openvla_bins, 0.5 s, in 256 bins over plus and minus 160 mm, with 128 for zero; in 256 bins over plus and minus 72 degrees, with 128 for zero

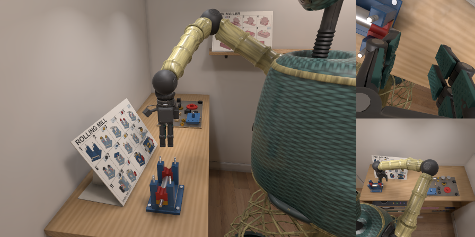R -45 81 818, 1 90 44, -1 -44 90, 50. Base. Camera 624, -1 -90 -44

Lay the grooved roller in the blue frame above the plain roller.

122 96 232 127 95 112 113 128 128 128
